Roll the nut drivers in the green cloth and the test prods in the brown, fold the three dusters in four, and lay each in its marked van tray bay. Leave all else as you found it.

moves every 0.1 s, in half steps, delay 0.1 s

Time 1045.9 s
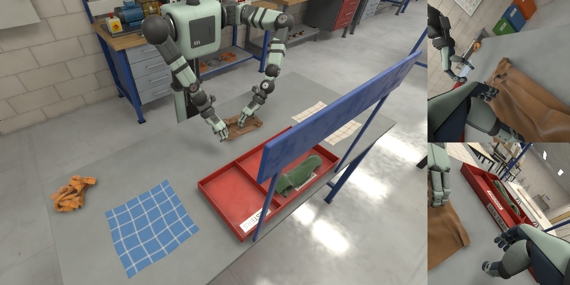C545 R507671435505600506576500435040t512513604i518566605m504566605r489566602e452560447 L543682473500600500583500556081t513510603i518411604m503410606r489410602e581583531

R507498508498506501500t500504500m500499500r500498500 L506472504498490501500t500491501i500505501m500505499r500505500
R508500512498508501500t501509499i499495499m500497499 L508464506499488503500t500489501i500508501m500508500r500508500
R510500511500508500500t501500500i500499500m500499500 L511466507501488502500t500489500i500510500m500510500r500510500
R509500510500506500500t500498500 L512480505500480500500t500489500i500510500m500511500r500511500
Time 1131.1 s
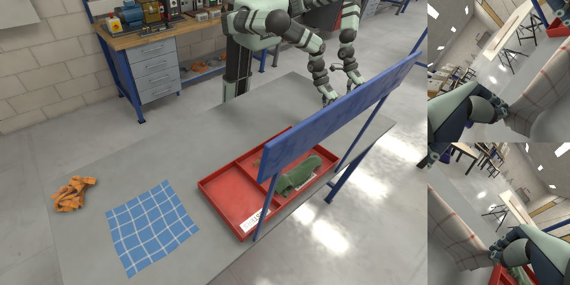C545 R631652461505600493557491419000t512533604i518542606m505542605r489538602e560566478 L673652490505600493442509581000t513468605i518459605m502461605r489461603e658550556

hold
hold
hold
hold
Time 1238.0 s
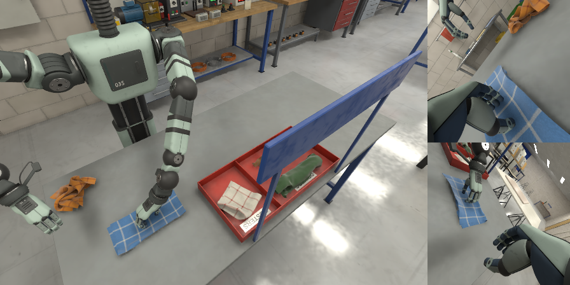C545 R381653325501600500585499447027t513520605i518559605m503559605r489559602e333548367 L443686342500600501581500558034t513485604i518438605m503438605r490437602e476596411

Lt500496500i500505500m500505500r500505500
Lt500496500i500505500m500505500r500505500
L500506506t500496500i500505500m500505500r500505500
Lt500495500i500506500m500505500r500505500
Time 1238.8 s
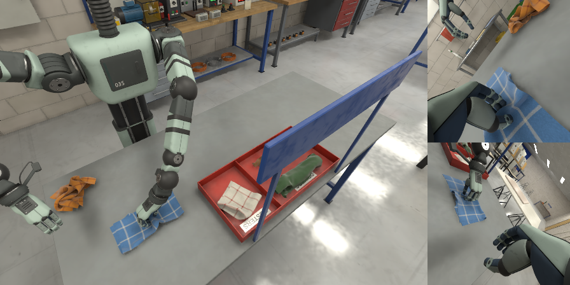C545 R381653325501600500585499447027t513520605i518559605m503559605r489559602e333548367 L443685342500600501581500559016t513478605i517450606m503450605r490450602e476596411

Lt500494500i500506500m500505500r500505500
Lt500493500i500507499m500505500r500505500
Lt500493500i500507499m500505500r500505500
L502506506t500492499i500507498m500505500r500505500
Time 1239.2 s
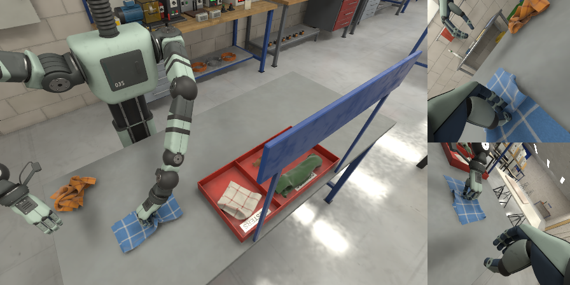C545 R381653325501600500585499447027t513520605i518559605m503559605r489559602e333548367 L443685343500600501581500559006t513474605i518456606m503455606r490456602e476596411

Lt500497499m500506500r500505500
Lt501491498i500502499m500502499r500504500
L499504503t502481493i499508496m501504497
L499504504t503470488i498513494m501505496
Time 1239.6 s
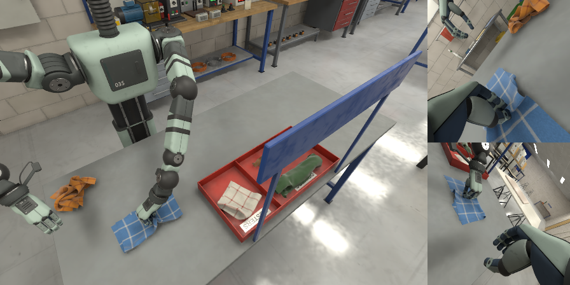C545 R381653325501600500585499447027t513520605i518559605m503559605r489559602e333548367 L443685343500600501581499559000t513472605i518459605m503459605r490461602e476596411

L499506504t504469485i498516492m501508495
hold
hold
hold
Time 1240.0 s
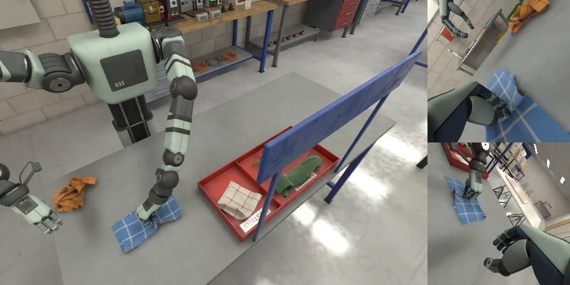C545 R381653325501600500585499447027t513520605i518559605m503559605r489559602e333548367 L443685343500600501581499559000t513470605i518458605m505458605r490462602e476596411

hold
hold
hold
hold
L499506504
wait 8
L499496504
L501486504
L501480502
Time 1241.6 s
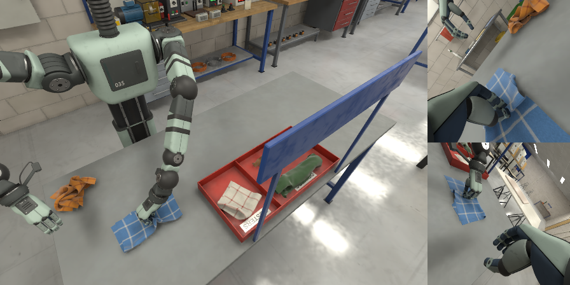C545 R381654325501600500585499447027t513520605i518559605m503559605r489559602e333548367 L443685343500600501581499559000t513470605i517458605m505458605r490462602e476595411

L501476502
L501474504498500501500
L503474503
L503474501
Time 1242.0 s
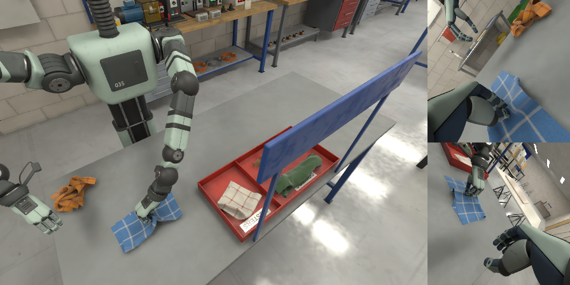C545 R381653325501600500585499447027t513520605i518559605m503559605r489559602e333548367 L443680343500600500581500559000t513470605i517458605m505458605r490462602e478591411

L501474502500498500500
L499472503
L499470504
L501470504
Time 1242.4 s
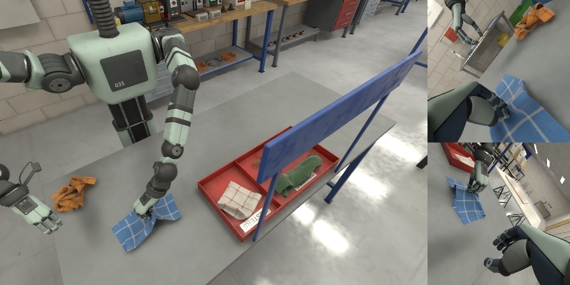C545 R381653325501600500585499447027t513520605i518559605m503559605r489559602e333548367 L443675342500600500581500559000t513470605i517458605m505458605r490462602e479586411

L501472504500498500500
L501472504
L501470504
L501472504
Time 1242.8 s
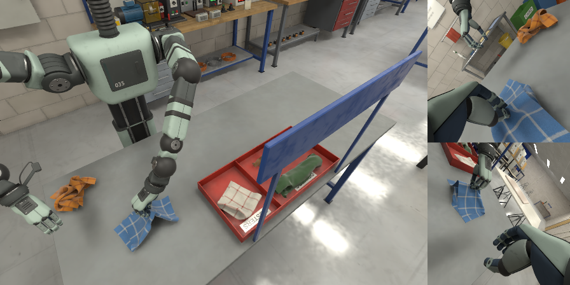C545 R381653325501600500585499447027t513520605i518559605m503559605r489559602e333548367 L444668342500600500580500560000t513470605i517458605m505458605r490462602e480580412

L499472503
L499470504500496500500
L501470504500494500500
L503472503500494500500
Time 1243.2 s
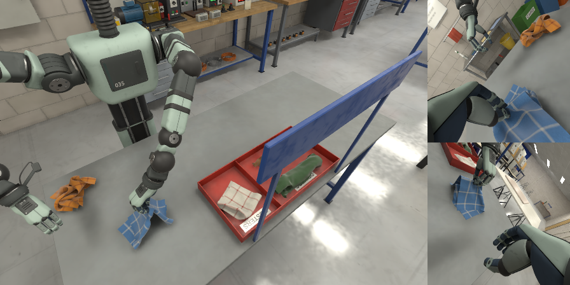C545 R381653325501600500585499447027t513520605i518559605m503559605r489559602e333548367 L444662342500600500578500562000t513470605i517458605m505458605r490462602e481574413

L501472504500496500500
L501470504500496500500
L501470504500494500500
L503472503500494500500
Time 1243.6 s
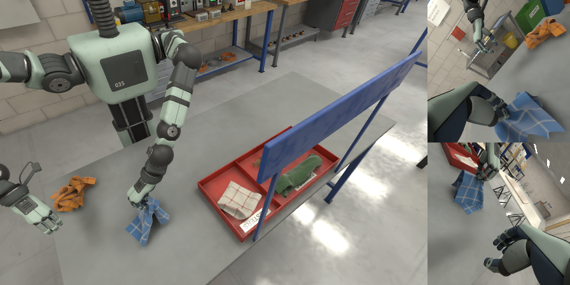C545 R381653325501600500585499447027t513520605i518559605m503559605r489559602e333548367 L444656342500600500576500564000t513470605i517458605m505458605r490462602e481570414

L502472506500494500500
L502470506500494500500
L501472504500496500500
L501482504
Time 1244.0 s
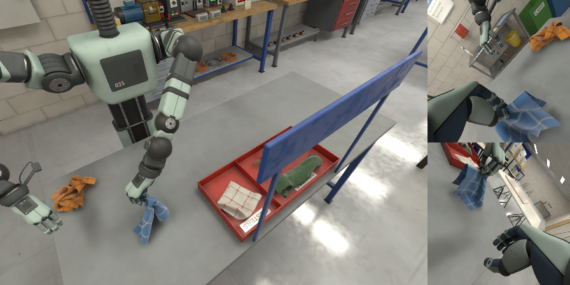C545 R381653325501600500585499447027t513520605i518559605m503559605r489559602e333548367 L444650343500600500573500568000t513470605i517458605m505458605r490462602e482564415

L501494504
hold
hold
hold
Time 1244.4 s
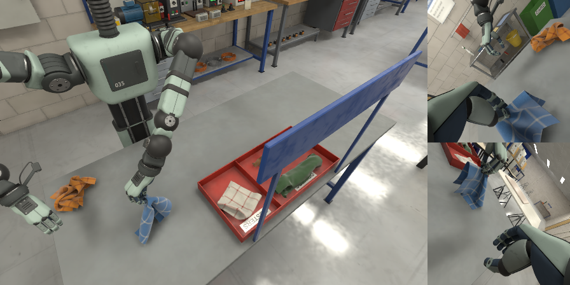C545 R381653325501600500585499447027t513520605i518559605m503559605r489559602e333548367 L444649343500600500573500568000t513470605i517458605m505458605r490462602e482563416

hold
hold
hold
hold
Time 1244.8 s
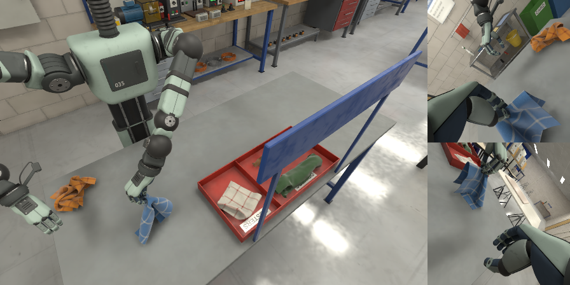C545 R381653325501600500585499447027t513520605i518559605m503559605r489559602e333548367 L444649343500600500573500568000t513470605i517458605m505458605r490462602e482563416

hold
hold
hold
hold
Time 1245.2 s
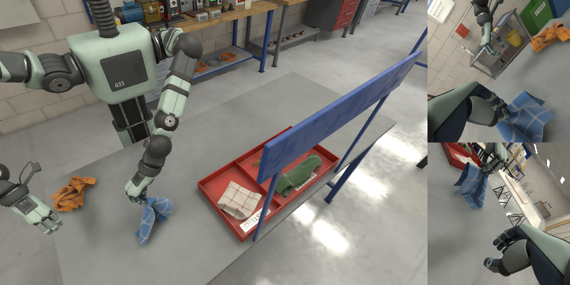C545 R381653325501600500585499447027t513520605i518559605m503559605r489559602e333548367 L444649343500600500573500568000t513470605i517458605m505458605r490462602e482563416

hold
hold
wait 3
L498488507
L497478509
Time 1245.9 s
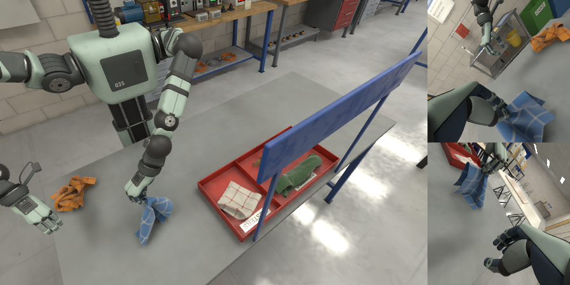C545 R381653325501600500585499447027t513520605i518559605m503559605r489559602e333548367 L444648343500600501573500568000t513470605i517458605m505458605r490462602e482563416

L497472509498502501500
L497474509
L496474508500502500500e504490507
L497474509500502500500
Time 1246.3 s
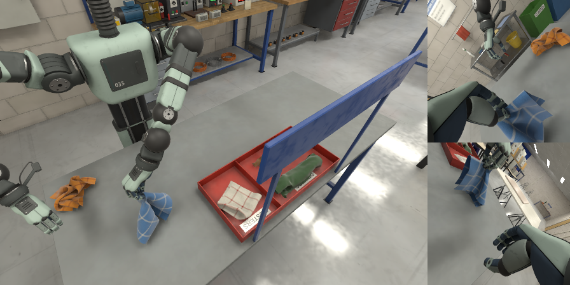C545 R381653325501600500585499447027t513520605i518559605m503559605r489559602e333548367 L443644344500600500574500567000t513470605i517458605m505458605r490462602e482559417

L497474509500502500500
L495474510500502500500
L493486517500504500500
L489498525
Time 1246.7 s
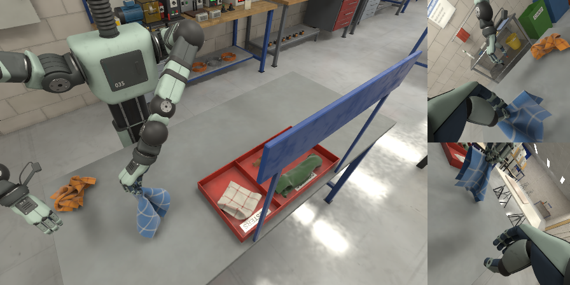C545 R381653325501600500585499447027t513520605i518559605m503559605r489559602e333548367 L442639346500600500576500565000t513470605i517458605m505458605r490462602e483555419

L486504528500504500500
L486504528
L488504527500502500500
L486504528500504500500
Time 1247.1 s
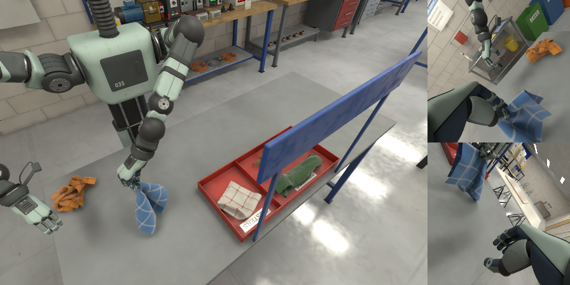C545 R381653325501600500585499447027t513520605i518559605m503559605r489559602e333548367 L439640352500600500577500564000t513470605i517458605m505458605r490462602e484553420

L486504528
L486506528500504500500
L487508525
L487514525
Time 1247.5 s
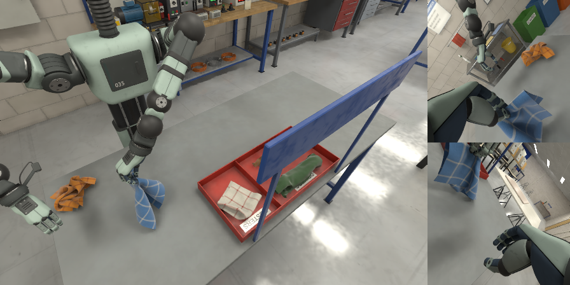C545 R381653325501600500585499447027t513520605i518559605m503559605r489559602e333548367 L436641356500600500579500562000t513470605i517458605m505458605r490462602e484552421

L488516523
L488516523
L488516523498502501500
L488516523
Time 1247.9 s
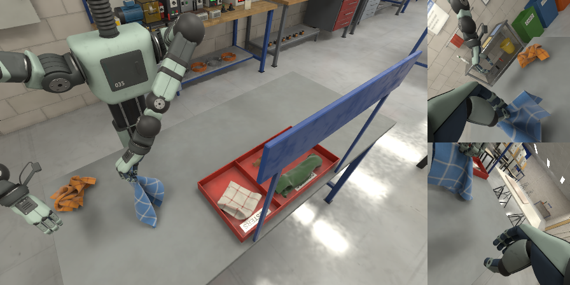C545 R381653325501600500585499447027t513520605i518559605m503559605r489559602e333548367 L433645361500600500579500561000t513470605i517458605m505458605r490462602e484553421

L488516523
L489516525
L490514522
L488516523
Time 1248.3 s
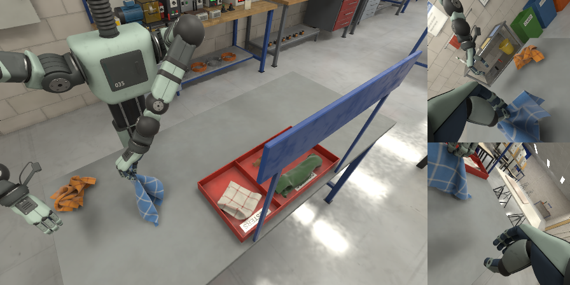C545 R381653325501600500585499447027t513520605i518559605m503559605r489559602e333548367 L431649365500600499579500561000t513470605i517458605m505458605r490462602e483553420

L488516523
L488516523500502500500
L490516522
L490516522
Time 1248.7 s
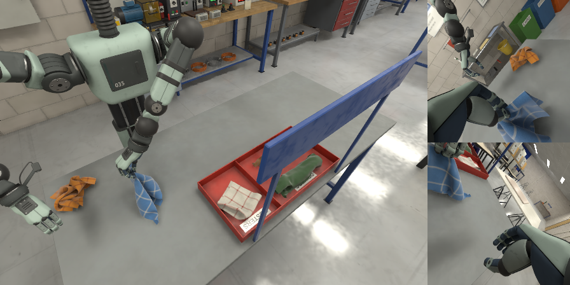C545 R381653325501600500585499447027t513520605i518559605m503559605r489559602e333548367 L428653369500600499580500560000t513470605i517458605m505458605r490462602e483555419

L490516520e502516493
L490516520
L490518520
L490518520
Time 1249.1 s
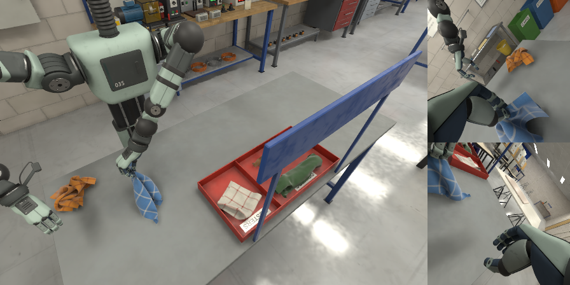C545 R381653325501600500585499447027t513520605i518559605m503559605r489559602e333548367 L425657373500600499580500560000t513470605i517458605m505458605r490462602e483557418

L490516520
L490516520
L490516520
L490516520
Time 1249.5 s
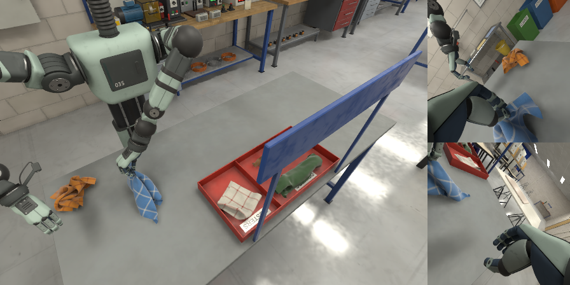C545 R381653325501600500585499447027t513520605i518559605m503559605r489559602e333548367 L423660377500600499580500560000t513470605i517458605m505458605r490462602e482559417

hold
L498502507
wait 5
L500500500
hold
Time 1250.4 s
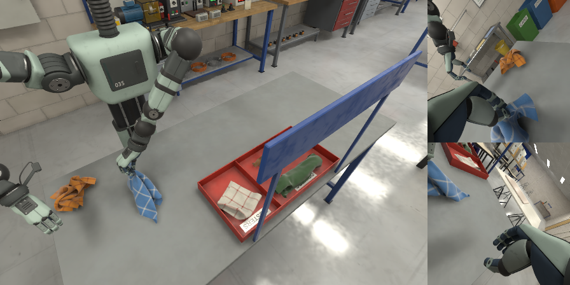C545 R381653325501600500585499447027t513520605i518559605m503559605r489559602e333548367 L422662378500600499580500560000t513470605i517458605m505458605r490462602e481561416

hold
L501498504
hold
R511500503498494501500t500497500i500503500m500503500r500503500
R532504502499484503500t500494500i500506500m500506500r500506500
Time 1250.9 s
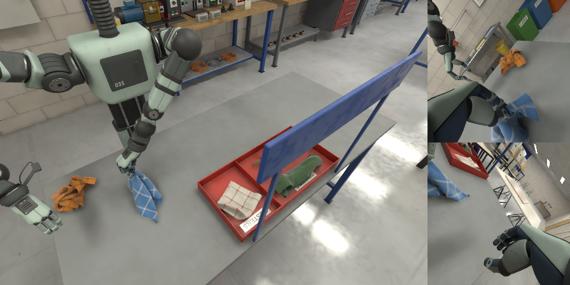C545 R381653325501600500585499447027t513520605i518559605m503559605r489559602e333548367 L422662378500600499580500560000t513470605i517458605m505458605r490462602e481561416

R547506504501478502500i500505500m500505500
R549508503500478500500
R549508503500478500500
R549506503498478501500
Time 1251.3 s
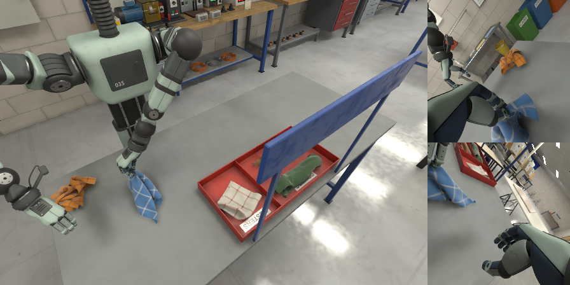C545 R392656325500600500593500463038t513514605i518564605m503564605r489565602e340551361 L422662378500600499580500560000t513470605i517458605m505458605r490462602e481561416

R550506505500476500500
R550508505500476500500
R549508503500478500500
R549508503500478500500
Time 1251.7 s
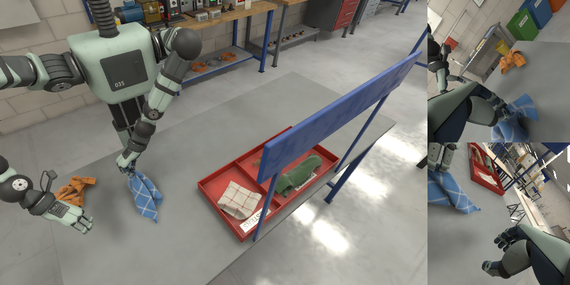C545 R402658325499600500598501478038t513514605i518564605m503564605r489565602e346552358 L422662378500600499580500560000t513470605i517458605m505458605r490462602e481561416

R549506503500478500500
R551506502498476501500
R549508509497478499500
R545512517499478498500
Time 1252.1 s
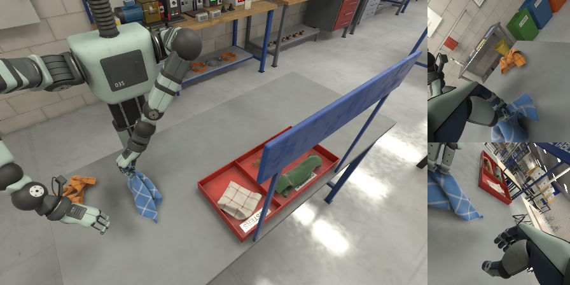C545 R413660325499600500600501496038t513514605i518564605m503564605r489565602e356555354 L422662378500600499580500560000t513470605i517458605m505458605r490462602e481561416

R543514522500478500500
R542514524500478500500
R542514524500480500500
R543514524500480500500
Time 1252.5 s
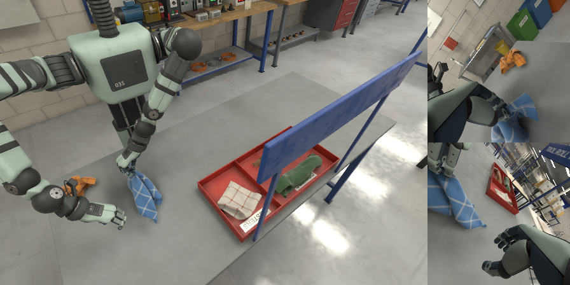C545 R423663330499600500599501514038t513514605i518564605m503564605r489565602e367559351 L422662378500600499580500560000t513470605i517458605m505458605r490462602e481561416

R543516524500478500500
R543514524500478500500
R543514524500478500500
R542514524500478500500
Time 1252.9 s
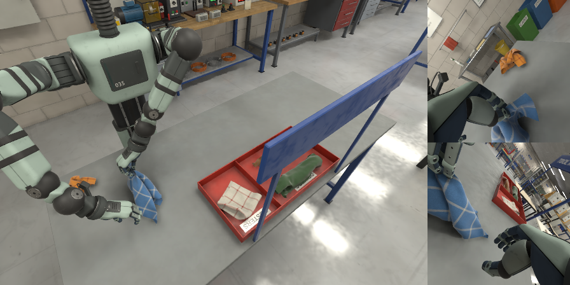C545 R432667334499600500596501528038t513514605i518564605m503564605r489565602e374562350 L422662378500600499580500560000t513470605i517458605m505458605r490462602e481561416

R542516524500480500500
R543514524500480500500
R543514524500478500500
R543514522500478500500
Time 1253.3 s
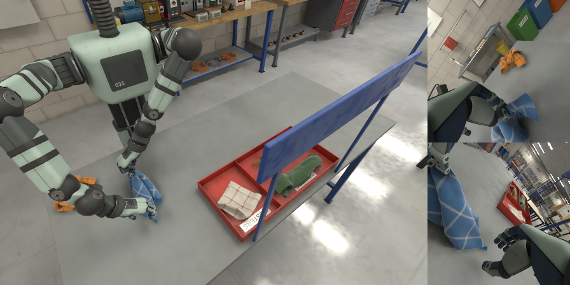C545 R441670339499600500590501544038t513514605i518564605m503564605r489565602e383566350 L422662378500600499580500560000t513470605i517458605m505458605r490462602e481561416

R533512519499484498500
hold
R502500506500498500500
hold
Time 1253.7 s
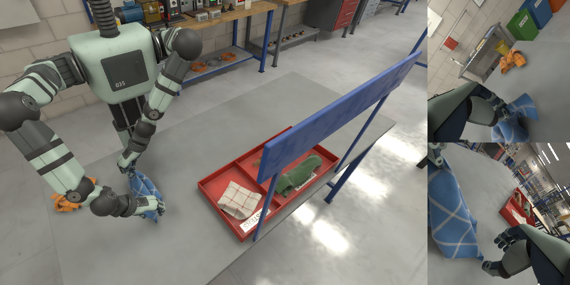C545 R447673342500600500585500552038t513514605i518564605m503564605r489565602e390570351 L422662378500600499580500560000t513470605i517458605m505458605r490462602e481561416

hold
hold
R501498502
R500498500
hold
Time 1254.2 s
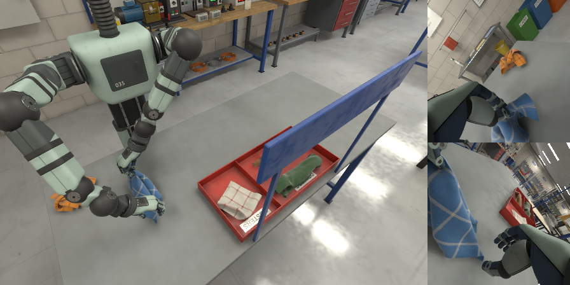C545 R447673341499600500585500552038t513514605i518564605m503564605r489565602e390570351 L422662378500600499580500560000t513470605i517458605m505458605r490462602e481561416

hold
hold
R501508504
R500516506
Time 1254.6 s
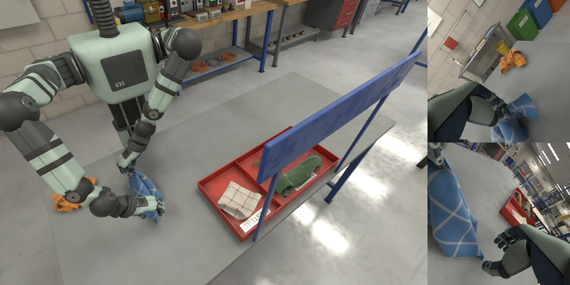C545 R446673341499600500585500552038t513514605i518564605m503564605r489565602e390571351 L422662378500600499580500560000t513470605i517458605m505458605r490462602e481561416

R500520506
R500520506
R502520506497502499500e499522496
R500520506
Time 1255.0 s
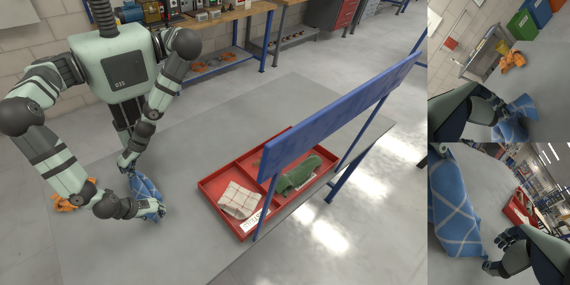C545 R447678342500600500586500552038t513514605i518564605m503564605r489565602e390575350 L422662378500600499580500560000t513470605i517458605m505458605r490462602e481561416

R499520504
R499520504
R501522504
R501520502
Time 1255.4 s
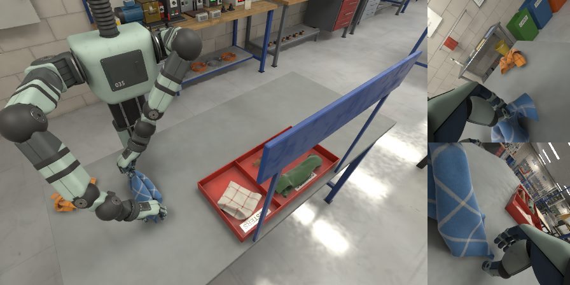C545 R447683342500600499586500551038t513514605i518564605m503564605r489565602e391579350 L422662378500600499580500560000t513470605i517458605m505458605r490462602e481561416

hold
R501502504
hold
hold
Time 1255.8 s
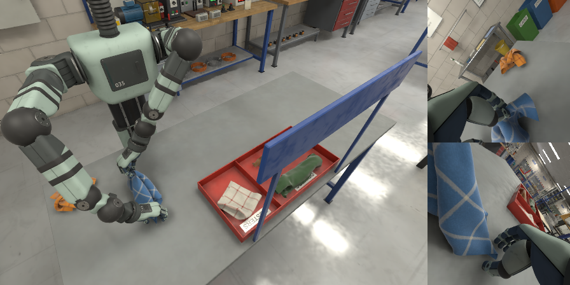C545 R447685342500600499586500551038t513514605i518564605m503564605r489565602e391580350 L422662378500600499580500560000t513470605i517458605m505458605r490462602e481561416

Rt500503500i500498500m500498500r500499500
Rt500506500i500495500m500495500r500495500
Ri500495500m500495500
R499498503t500505500i500495500m500495500r500495500
Rt500504500i500495500m500495500r500496500
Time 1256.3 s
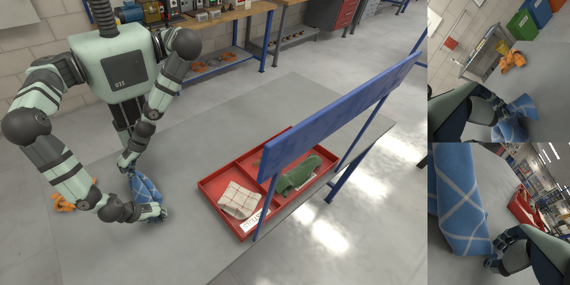C545 R447685342500600499586500551028t513519605i518560605m503560605r489561602e391580350 L422662378500600499580500560000t513470605i517458605m505458605r490462602e481561416

Rt500504500i500495500m500495500r500496500
Rt500504500i500495500m500494500r500496500
Rt500504500i500495500m500494500r500496500
Rt500504500i500495500m500494500r500496500
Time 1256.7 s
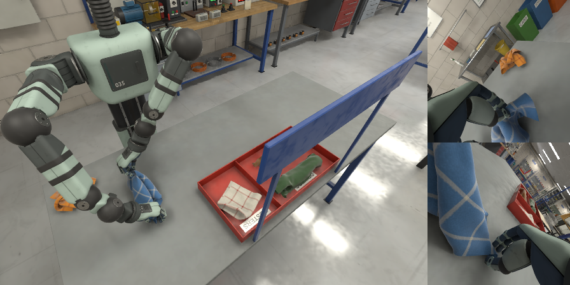C545 R447685342500600499586500551018t513523605i518554605m503554606r489556602e391580350 L422662378500600499580500560000t513470605i517458605m505458605r490462602e481561416

Rt500505500i500495500m500494500r500496500
Rt500505500i500494500m500494500r500496500
Rt500505500i500494500m500494500r500496500
Rt500505500i500494500m500494500r500496500
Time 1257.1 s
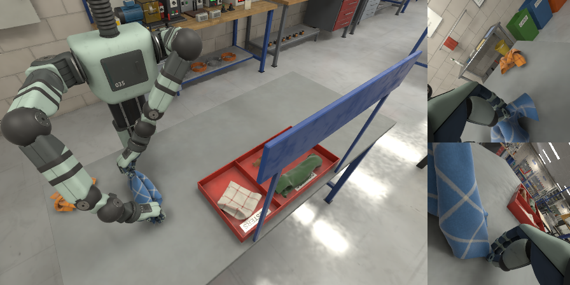C545 R447685342500600499586500551004t513529605i518547606m503545606r489551602e391580350 L422662378500600499580500560000t513470605i517458605m505458605r490462602e481561416

R501500502t500505500i500494500m500494500r500496500
Rt500505500i500493499m500494500r500496500
R501500504t500507500i500493498m500495499r500495500
Rt500508498r500494500
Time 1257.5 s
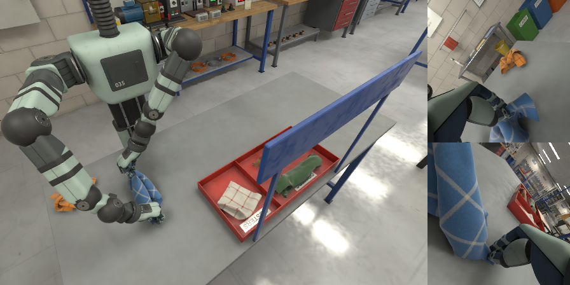C545 R447685342500600499586500551000t513530606i518543606m503542607r489546602e391581350 L422662378500600499580500560000t513470605i517458605m505458605r490462602e481561416

Rt501520492i498488495m501492495r500492500
Rt503531485i497482491m502489493
Rt504535483i498480490m502488493
R499500503m502489494
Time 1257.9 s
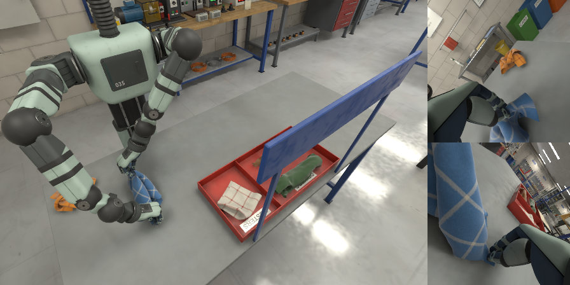C545 R447685342500600499586500551000t513530606i517542605m502541606r489539602e391581350 L422662378500600499580500560000t513470605i517458605m505458605r490462602e481561416

hold
hold
hold
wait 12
R497488503
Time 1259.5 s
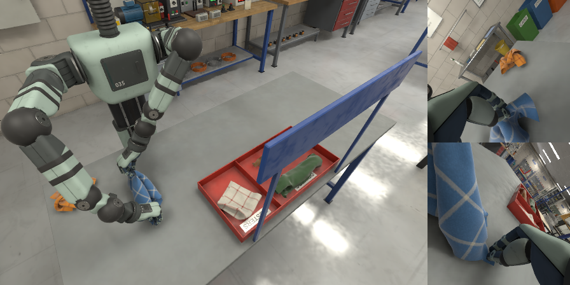C545 R447685342500600499586500551000t513530606i518542605m504541607r489538602e391581350 L422662378500600499580500560000t513470605i517458605m505458605r490462602e481561416

R497478503502500499500
R497474503
R495476504
R488480502501498502500
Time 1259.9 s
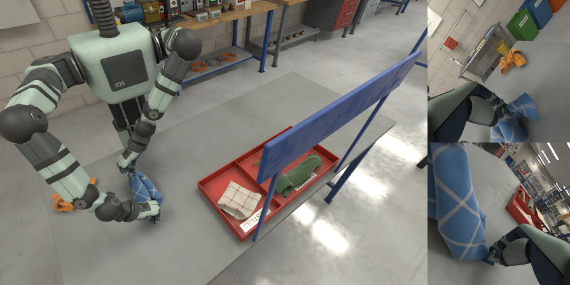C545 R446681342500600500586500551000t513530606i518542605m504541607r489538602e390578350 L422662378500600499580500560000t513470605i517458605m505458605r490462602e481561416

R480486498
R475488495500500500500
R475488495
R475490495
